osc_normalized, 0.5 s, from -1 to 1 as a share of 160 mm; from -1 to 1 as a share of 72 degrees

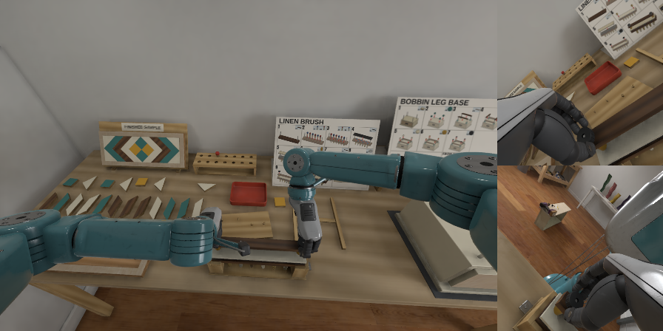R 390 -128 922, 0 0 -100, -99 -11 0, 24, tips 14 26 124, 21 66 126, 4 65 124. L 391 106 924, 1 0 -100, -99 -15 -1, 24, tips 14 -27 124, 22 -66 125, 3 -65 125. Base. Camera 133 5 1426, 74 4 -67, 5 -100 0

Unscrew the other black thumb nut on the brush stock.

[-0.001, -0.002, 0.006, 0.003, 0.002, -0.796, 0.36, -0.002, -0.012, 0.000, 0.000, 0.024, 0.000, 0.000, 0.023, 0.006, -0.009, -0.002, -0.002, 0.005, 0.008, -0.798, 0.37, 0.002, 0.016, 0.001, -0.004, -0.009, -0.001, 0.000, -0.023, 0.000, 0.000, 0.000, 0.000]
